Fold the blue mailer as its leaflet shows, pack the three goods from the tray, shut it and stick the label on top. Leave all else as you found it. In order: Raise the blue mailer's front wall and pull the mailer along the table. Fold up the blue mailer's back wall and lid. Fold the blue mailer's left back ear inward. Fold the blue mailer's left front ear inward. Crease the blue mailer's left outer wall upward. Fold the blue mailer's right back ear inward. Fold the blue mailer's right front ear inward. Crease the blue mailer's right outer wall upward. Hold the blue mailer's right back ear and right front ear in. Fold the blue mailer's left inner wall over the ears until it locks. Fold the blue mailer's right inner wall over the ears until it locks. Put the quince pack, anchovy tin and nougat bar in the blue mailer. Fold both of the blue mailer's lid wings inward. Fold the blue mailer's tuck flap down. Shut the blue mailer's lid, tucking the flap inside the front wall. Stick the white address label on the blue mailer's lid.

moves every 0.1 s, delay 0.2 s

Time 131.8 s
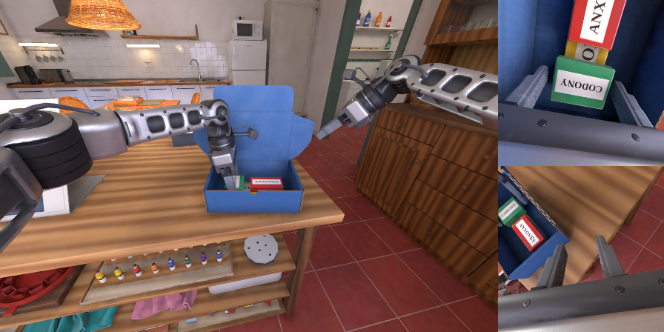C529 R554548380443574536553500585041e599522291 L490581361520598500500500400086e433525305 E500530

L492454491
L482457485500500499500
L471467481500498498500e463481484
L466479483501493494500e453490481
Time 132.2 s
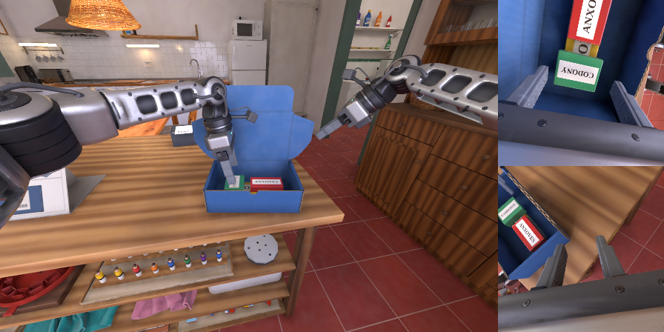C529 R554548380443574536553500585041e599522291 L488564358521598500500500400086e428517302 E500530

L466487489503489489500e449499478
L465492497503487487500
L463493503503486487496
L463493510503486488500
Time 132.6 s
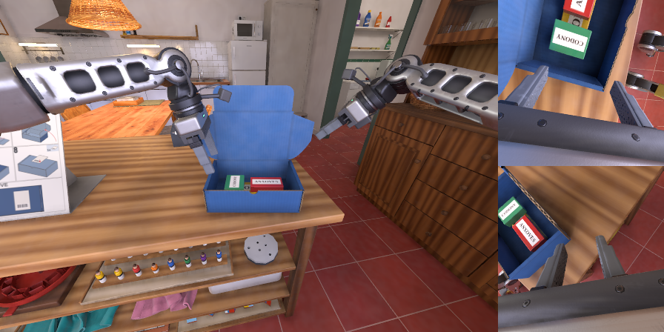C529 R554548380443574536553500585041e599522291 L473555352532595507512503401086e408515293 E500530

L465493516503487488496
L469492523504487487500
L473491530504486487496
L481491535504486487500
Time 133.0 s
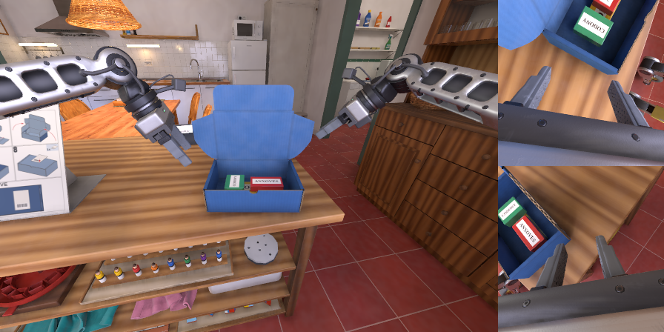C529 R554548380443574536553500585041e599522291 L458552357546587519533503406079e395520286 E500530

L491492539503487488496
L502494539502491492500
L509496534502496496496
L508498520
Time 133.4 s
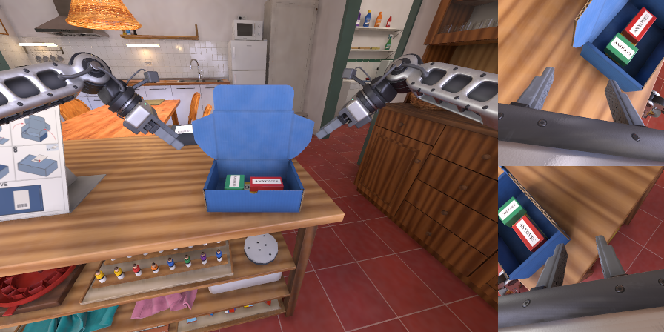C529 R554548380443574536553500585041e599522291 L451548373556576533551500414071e399523290 E500530

L503500507500500500496
hold
L500500499500500500496
hold
